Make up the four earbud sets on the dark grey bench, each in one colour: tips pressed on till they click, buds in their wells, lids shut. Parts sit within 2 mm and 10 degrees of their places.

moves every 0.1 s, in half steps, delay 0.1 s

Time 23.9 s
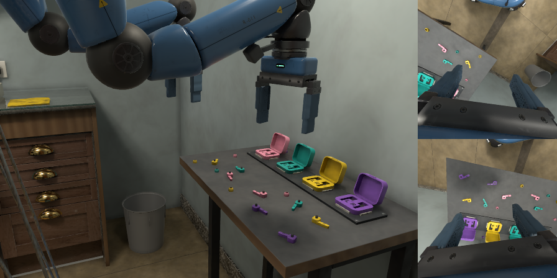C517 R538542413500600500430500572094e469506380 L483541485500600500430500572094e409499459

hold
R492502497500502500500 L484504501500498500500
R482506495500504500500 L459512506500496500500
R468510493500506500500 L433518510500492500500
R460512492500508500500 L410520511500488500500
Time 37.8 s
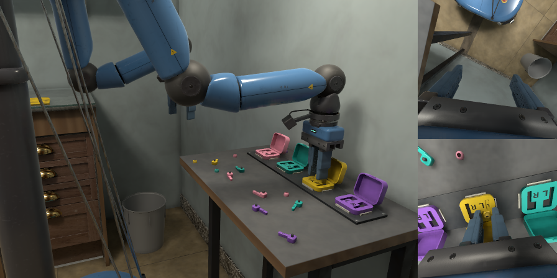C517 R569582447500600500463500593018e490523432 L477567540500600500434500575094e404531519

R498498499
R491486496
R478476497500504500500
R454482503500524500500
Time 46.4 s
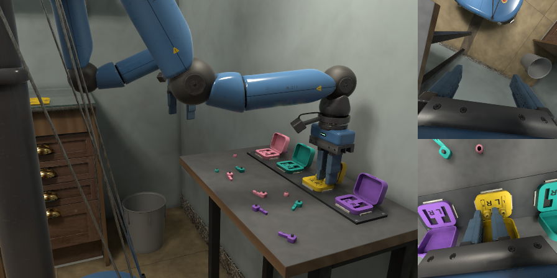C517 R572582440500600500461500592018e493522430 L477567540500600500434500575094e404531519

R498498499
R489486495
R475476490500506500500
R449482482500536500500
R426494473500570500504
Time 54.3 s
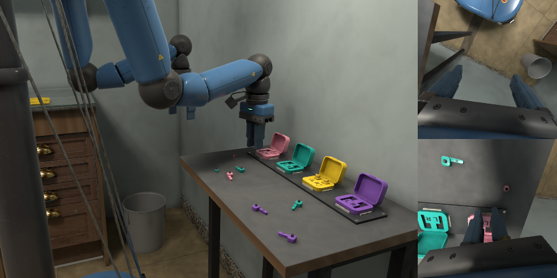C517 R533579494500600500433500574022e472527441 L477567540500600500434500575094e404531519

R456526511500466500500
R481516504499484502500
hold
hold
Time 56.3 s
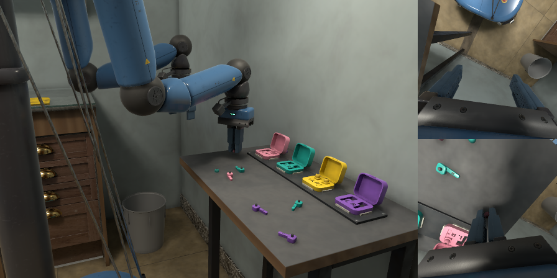C517 R521582492500600500410500543011e464530436 L477567541500600500434500575094e404531519

R483498384500434500500
R484500389498436499500
R488500404498444499500
R490506433498458499500
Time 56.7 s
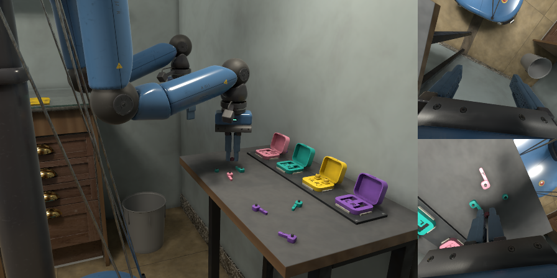C517 R517581469500600501400500498011e451531424 L477567540500600500434500575094e404531519

R496512461498472499500
R498510482
hold
hold
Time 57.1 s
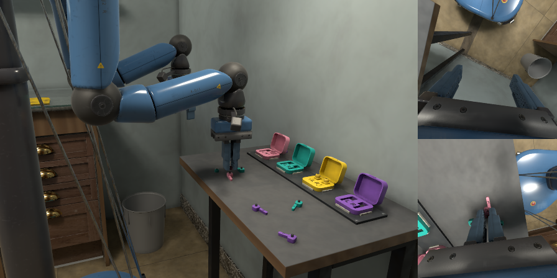C517 R515582459500600500403500475011e445531420 L477567540500600500434500575094e404531519

hold
R500502500
R499508502
R499514502
R498518499
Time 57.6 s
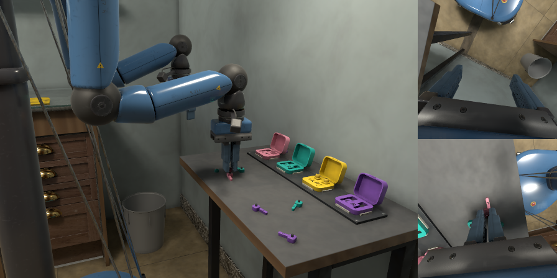C517 R515583459500600500403500476011e445531420 L477567540500600500434500575094e404531519

R498516499
R498510499
R498488499499498502500
R502466504499504502500
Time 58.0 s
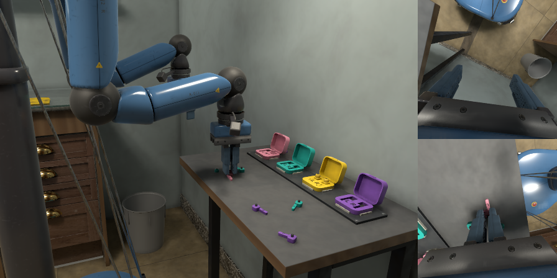C517 R515585459501600500403501475011e445531420 L477567540500600500434500575094e404531519

R519458525500526500500
R532468546500552500500
R545482569502570501500
R552494584502580501500
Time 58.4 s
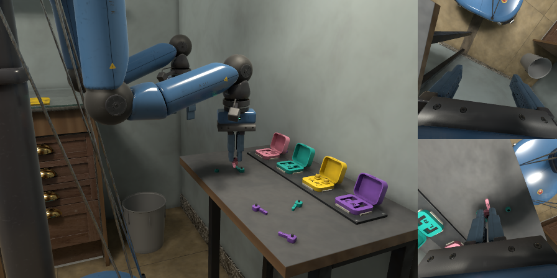C517 R520577466501600500400501502011e451531423 L477567540500600500434500575094e404531519

R554498591500584500500
R556500592500584500500
R558500588502584501500
R560498582503584499500
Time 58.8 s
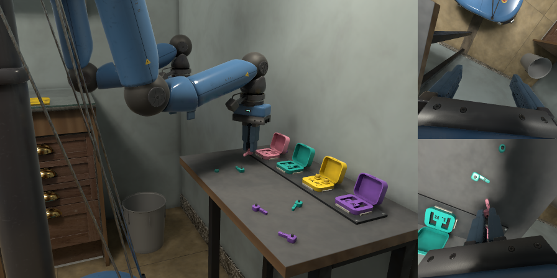C517 R532577485500600499420500560011e467529436 L477567540500600500434500575094e404531519

R557498568501576498500
R553500553501560498500
R539508532501534498500
R525514517
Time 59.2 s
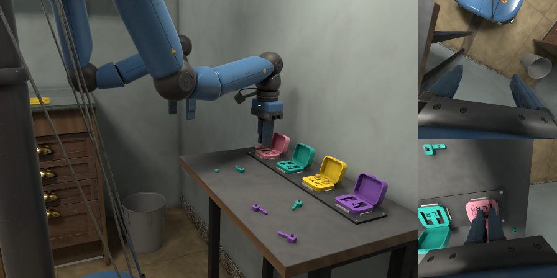C517 R545578499500600500460500591011e482523448 L477567540500600500434500575094e404531519

R511510505
R504502501500500500500
hold
hold
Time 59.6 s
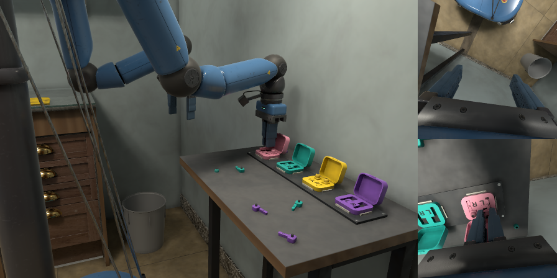C517 R547580500500600500462500592011e485521450 L477567540500600500434500575094e404531519

hold
R498502499500502500500
R498504499500504500500
R500508500500504500500
R500510500
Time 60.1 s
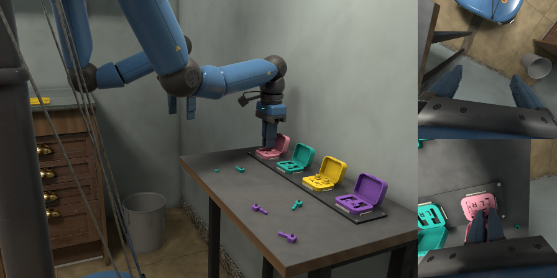C517 R547580500500600500463500593011e485521450 L477567540500600500434500575094e404531519

R500508500
R500504500500500500510
R500502500500500500508
hold
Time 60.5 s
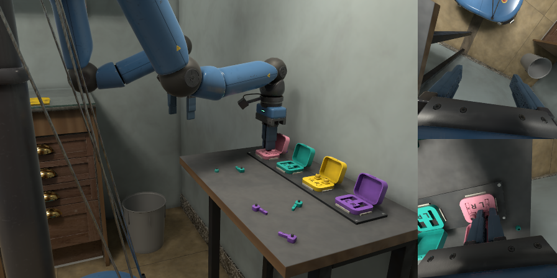C517 R547582500500600500464500593011e485521450 L477567540500600500434500575094e404531519

hold
R499492502
R501458503
R504426512501500498500
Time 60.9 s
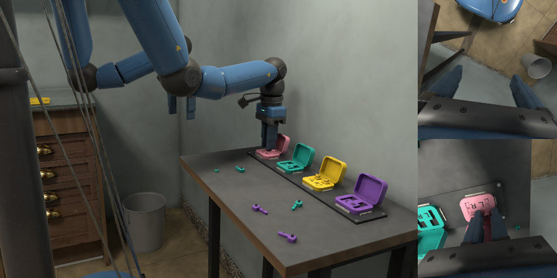C517 R547580500500600500464500593019e485521450 L477567540500600500434500575094e404531519

R514430539503498492500
R526452569505494489503
R533476586504496491500
R532496585
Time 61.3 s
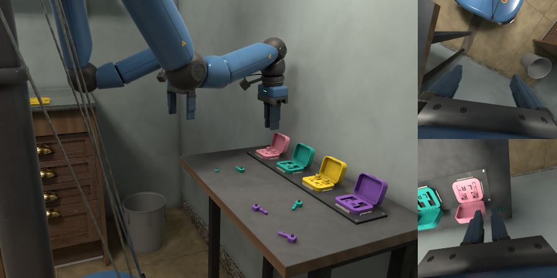C517 R551567511506600502462500592019e488518455 L477567540500600500434500575094e404531519

R520530552
R509558518
R503576499
R501572498
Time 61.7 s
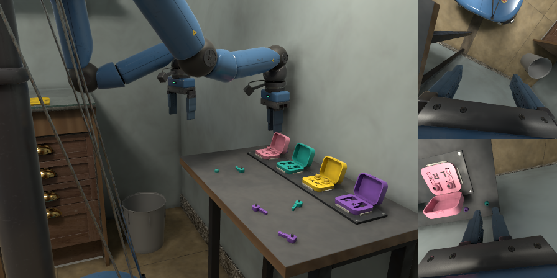C517 R555576521506600502462501592022e494511464 L477567541500600500434500575094e404531519

R500544500
R500514500
hold
hold
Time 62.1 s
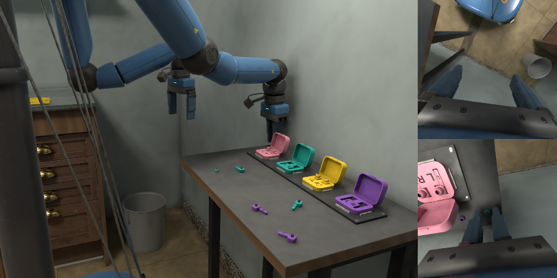C517 R555584520507600503462500592022e495510465 L477567540500600500434500575094e404531519

R500510500
R500518500
R500516500
R500508500500500500478
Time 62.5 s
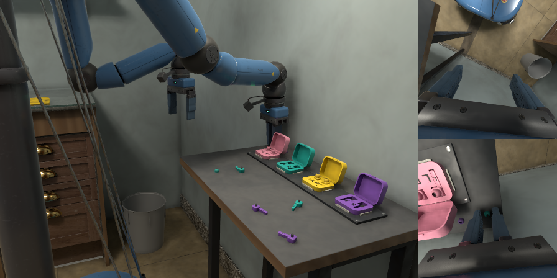C517 R555586520507600503462500592022e495509465 L477567540500600500434500575094e404531519

hold
R500500500
hold
hold
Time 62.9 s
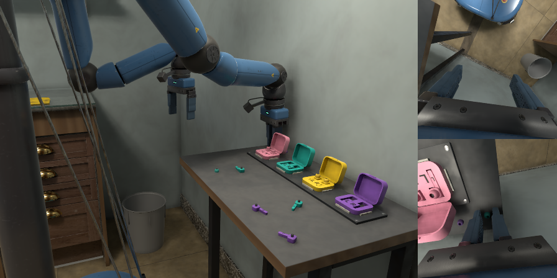C517 R555587520507600503462500592018e495509465 L477567540500600500434500575094e404531519

hold
R500496500
R498480499
R498460499
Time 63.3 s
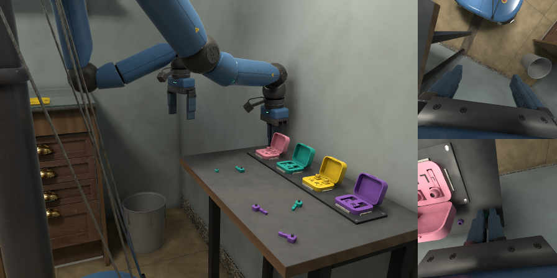C517 R555586520507600503462500592011e495509465 L477567540500600500434500575094e404531519

R497436498
R497422498
R497428498
R495444494
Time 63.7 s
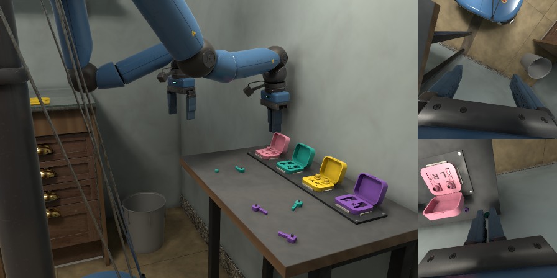C517 R555572520507600503462500592011e493512463 L477567540500600500434500575094e404531519

R484470474
R471492446500498500500
R472500413500492500500
R482500388499484502500
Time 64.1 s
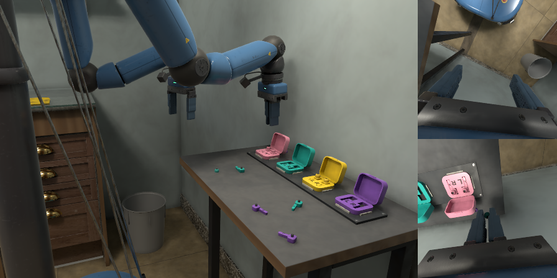C517 R550567512507600503460500592011e489516458 L477567541500600500434500575094e404531519

R492500378499480502500
R498504375500476500500
R503524376498474499500
R505540377497476501500
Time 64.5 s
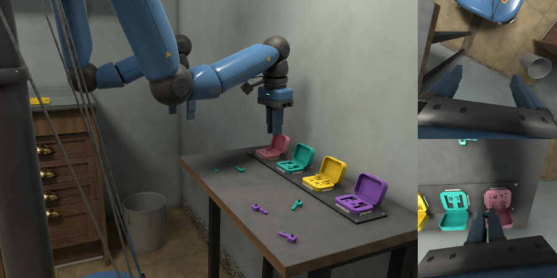C517 R549567485506600505446499584011e480525443 L477567540500600500434500575094e404531519

R507528376497476501500
R507510376498474499500
R507512376500474500500
R507520376500476500500
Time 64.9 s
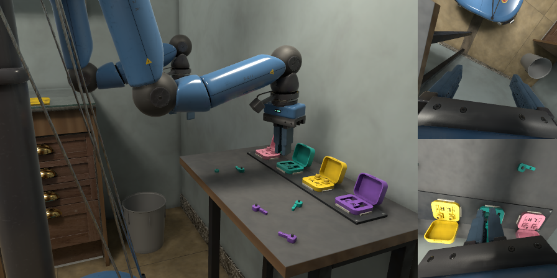C517 R550572459505600505431500572011e473529432 L477567540500600500434500575094e404531519

R507524376498476499500
R506524378498476499500
R504526391497478501500
R504524406497480501500
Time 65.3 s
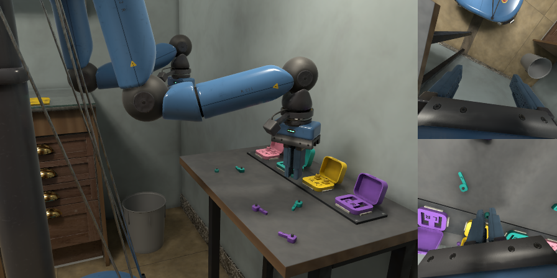C517 R550578432504600507419499559011e469530425 L477567540500600500434500575094e404531519

R503522432498484499500
R501518460498490499500
R498510482
R499504494
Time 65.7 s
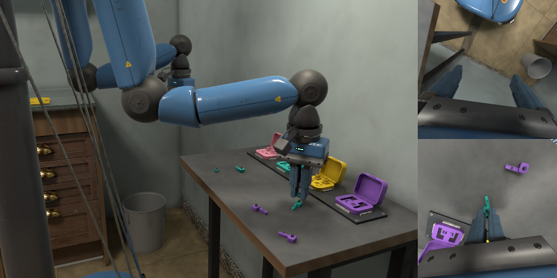C517 R551582419503600506413500550011e469530423 L477567540500600500434500575094e404531519

hold
hold
R502502501
R502506501
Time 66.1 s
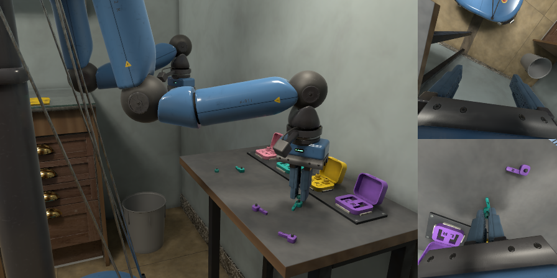C517 R550582419504600506414500550011e469530423 L477567540500600500434500575094e404531519

R500512500
R499516502
R497516501
hold
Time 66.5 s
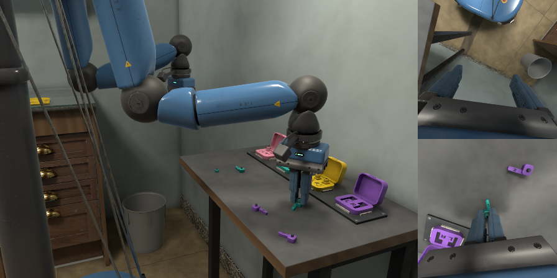C517 R551585419504600506414500550011e469530423 L477567540500600500434500575094e404531519

R498488499
R499464504
R503458531500512500500
R503468563500524500500
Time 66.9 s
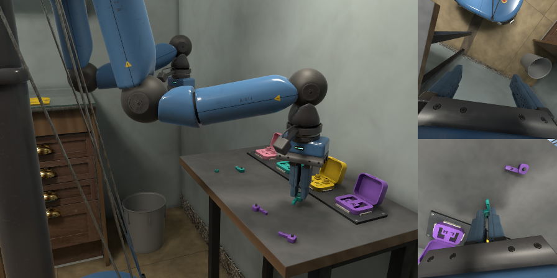C517 R551580420504600506414500551011e469530423 L477567540500600500434500575094e404531519

R501482590500532500500
R498494605502536501500
R496500611502538501500
R498500613503540499500
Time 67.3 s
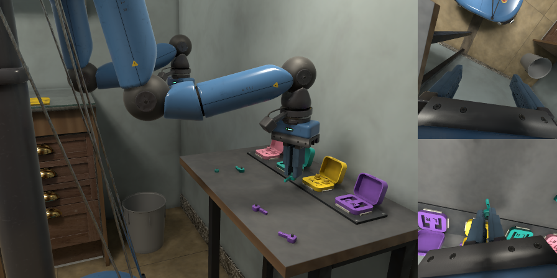C517 R551577440505600504430500571011e470530426 L477567540500600500434500575094e404531519

R502500613503540499500
R509500611500538500500
R519500596500534500500
R527500577503526499500
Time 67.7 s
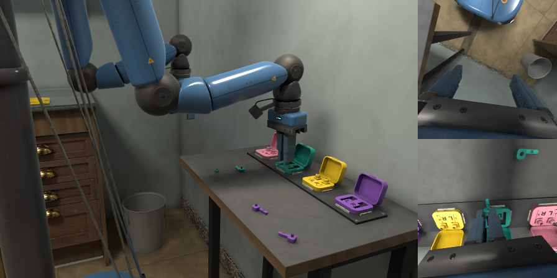C517 R552577464506600502453501588011e474528432 L477567540500600500434500575094e404531519

R528508548503516499500
R523516523
R512512508
hold
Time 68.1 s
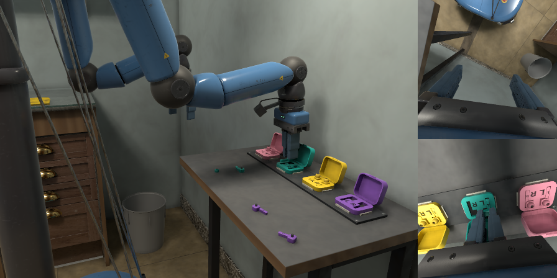C517 R557579473506600502462500593011e481525438 L477567541500600500434500575094e404531519

hold
hold
hold
R501502498500498500500
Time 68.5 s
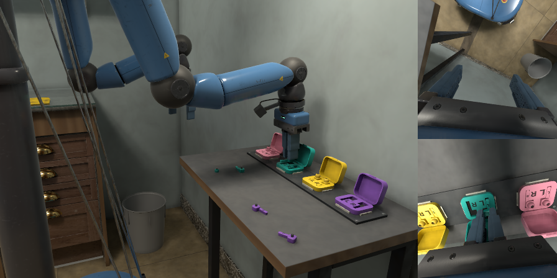C517 R558580474507600503462500592011e482525438 L477567540500600500434500575094e404531519

R501504498
R500508500
R500510500
R500508500
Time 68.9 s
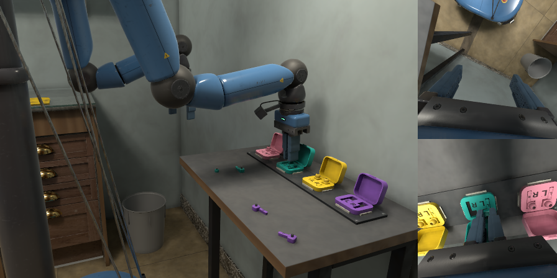C517 R558581473507600503461500592011e482525438 L477567540500600500434500575094e404531519

R500504500500500500510
R500502500500500500508
hold
hold
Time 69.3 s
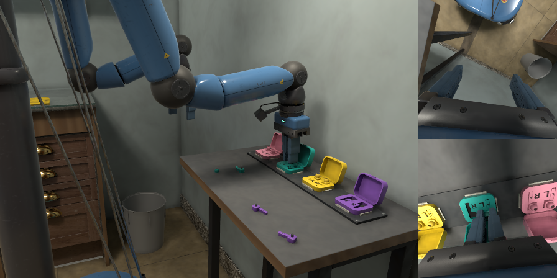C517 R558582473506600503461500592011e482525438 L477567540500600500434500575094e404531519

hold
hold
R497496501
R489486498
R477476491500504500500
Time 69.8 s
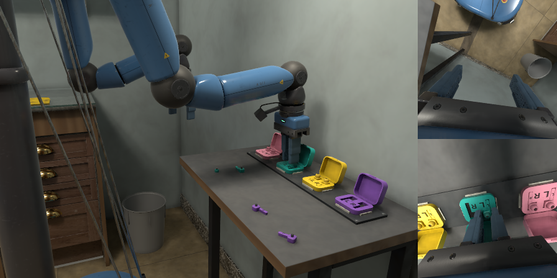C517 R558582473507600503461500592019e482525438 L477567540500600500434500575094e404531519

R451482486499524502500
R426494483499550504503
R402506484499568504500
R386510485499576504500
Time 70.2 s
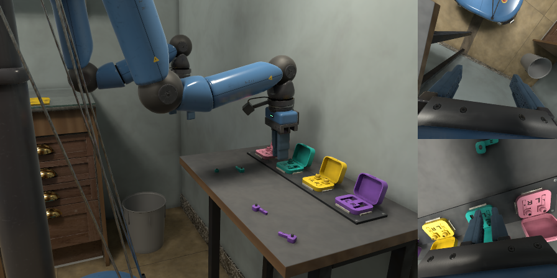C517 R548578471506600501479500598019e473528435 L477567540500600500434500575094e404531519

R381510486501580506500
R383506490501580506500
R394506492501574506500
R411508492502566504500
